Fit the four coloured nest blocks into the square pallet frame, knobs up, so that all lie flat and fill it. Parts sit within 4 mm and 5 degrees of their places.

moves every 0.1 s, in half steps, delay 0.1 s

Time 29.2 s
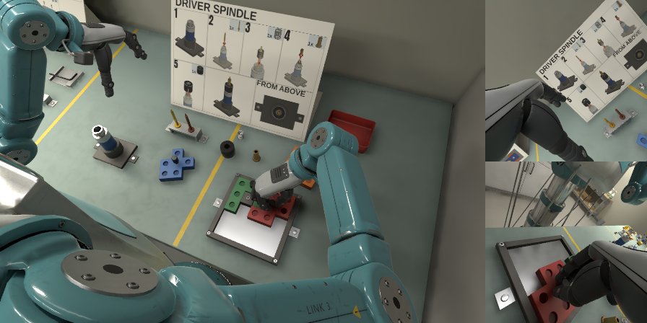C560 R506668317498600495400498494006t515535624i523555626m506558625e529605256 L429615371500600500460500408096t515512623i521394624m504394625e374619331

R502504501
R502502501
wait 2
R502502501t501511496i499493497m500495498
Rt500504499i500497499m500498499
Rt500499500i500501500m500501500
Rt500499500i499501500m500501500
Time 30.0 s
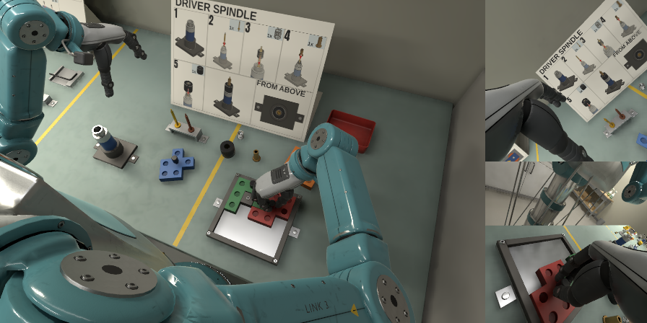C560 R506669317498600495400498494010t516534624i524558626m506560625e528605256 L429615371500600500460500408096t515512623i521394624m504394625e374619331

Rt500498500i499502500m500502500
Rt500498500i499502500m500502500
Rt500494500i500507500m500506500
R500500500t500490500i501515500m500512500
Rt500492500i500513499m500510500
Ri500506499m500504500
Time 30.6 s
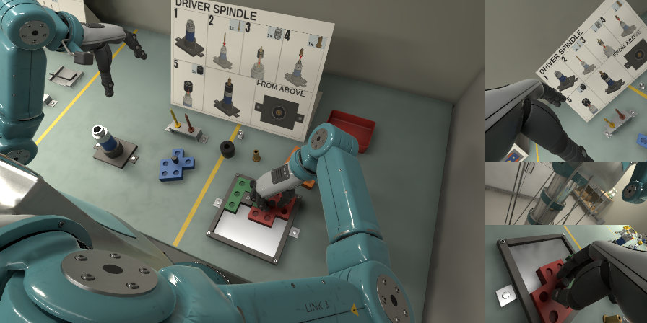C560 R506669317498600495400498494027t516526624i524569626m506569625e528605256 L429615371500600500460500408096t515512623i521394624m504394625e374619331

Ri500499499
Ri500498500
R500498500
R500488500
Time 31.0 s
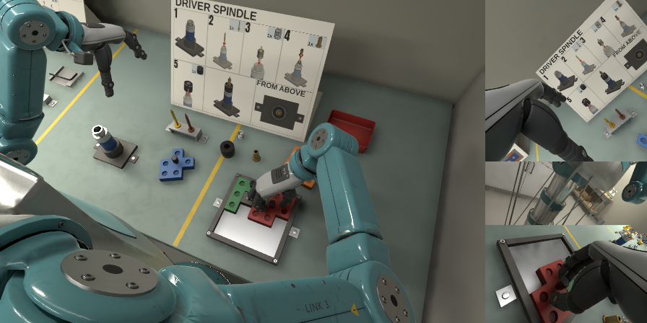C560 R506669317498600495400498494031t515524624i524570625m506570625e528605256 L429615371500600500460500408096t515512623i521394624m504394625e374619331

R500476500
R496462502500502500500
R484454507500506500500
R458460523500508500500
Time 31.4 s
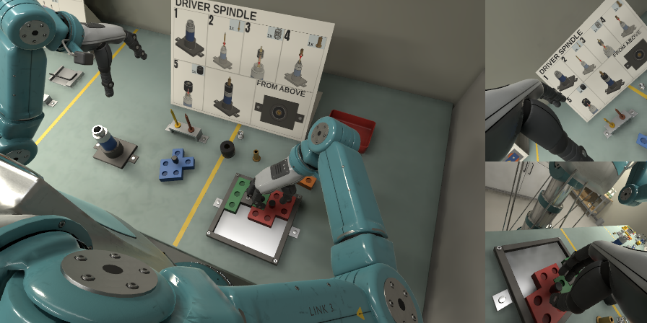C560 R503661318499600495400499497031t515524624i524570625m506570625e530603255 L429615371500600500460500409096t515512623i521394624m504394625e374619331

R432470537503512500500
R413478548503514500500
R406482550503514500500
R403486550503514500500
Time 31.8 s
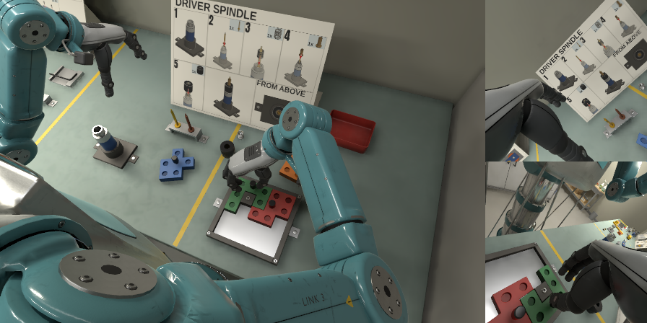C560 R485656328499600497400499507031t515524624i524570625m506570625e525607261 L429615371500600500460500408096t515512623i521394624m504394625e374619331

R403490550503514500500
R405494552503514500500
R405500552503514500500
R405504552503514500500
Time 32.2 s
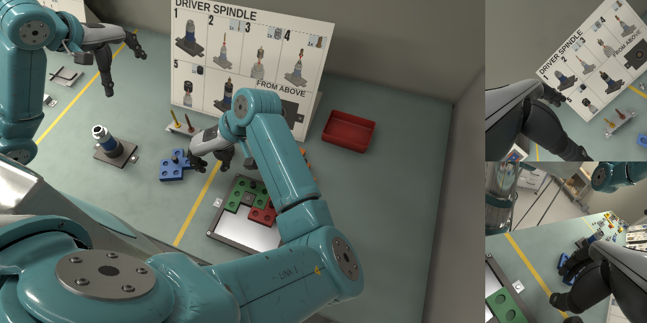C560 R464655339499600499401500517031t515524624i524570625m506570625e515611272 L429615371500600500460500408096t515512623i521394624m504394625e374619331

R406508550503514500500
R415514545503514500500
R427516539503512500500
R446514529503508500500
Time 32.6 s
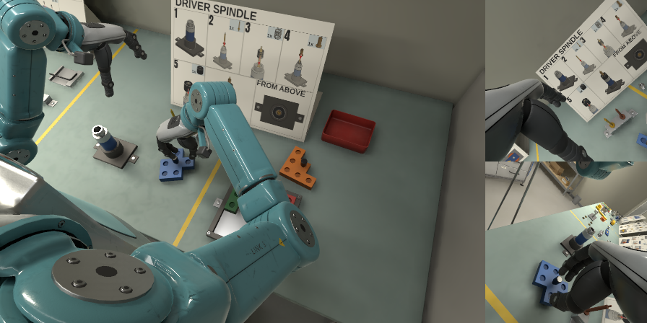C560 R447658348500600500403500526031t515524624i524570625m506570625e503614281 L429615371500600500460500408096t515512623i521394624m504394625e374619331

R464510520503506500500
R480506509
hold
hold
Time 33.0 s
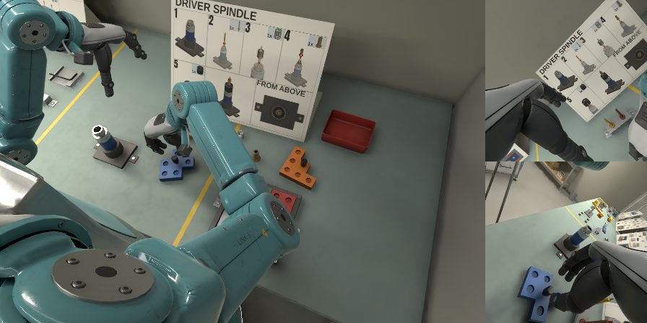C560 R444659350500600501404500528031t515524624i524570625m506570625e499614283 L429615371500600500460500408096t515512623i521394624m504394625e374619331

hold
hold
R500518503
R500536503
R499544502497500500500
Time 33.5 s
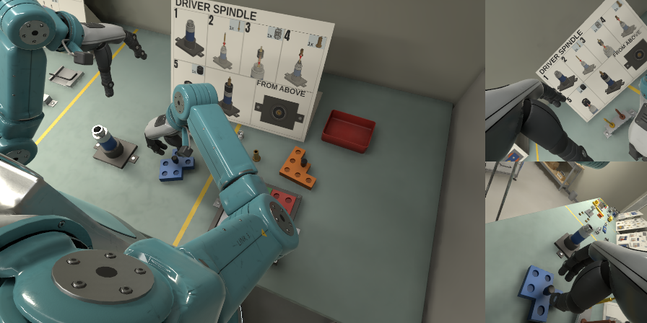C560 R444663351500600501404500528031t515524624i524570625m506570625e498615283 L429615371500600500460500408096t515512623i521394624m504394625e374619331

R500544500
R500536500
R500524500
R500512500
